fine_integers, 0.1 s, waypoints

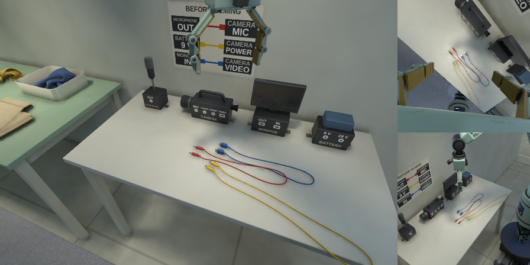R 714 35 365, 0 0 -100, 0 -100 0, 176. Base. Camera 162 279 631, 73 -20 -66, -28 -96 -3
71385,3465,36512,31415,3,-24,17590,0,0,0

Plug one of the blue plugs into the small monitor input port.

71385,3465,32512,31416,1,0,17598,1,-2,0
